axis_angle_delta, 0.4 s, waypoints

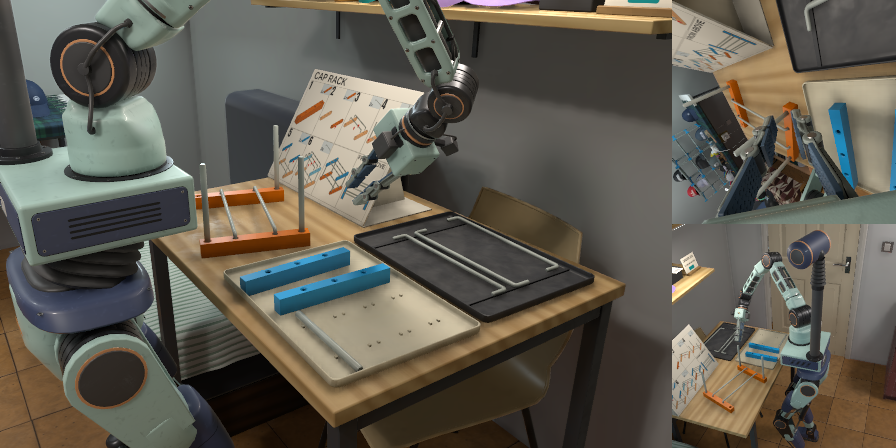R 443 -26 142, -8 70 -71, -5 -71 -70, 24. Base. Camera -189 -873 498, 52 77 -37, 83 -56 0

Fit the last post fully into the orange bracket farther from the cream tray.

position: -5.7 -8.8 -2.4; rotation: -0.09 0.65 -0.76 30.4
base: 0.0 0.0 0.0
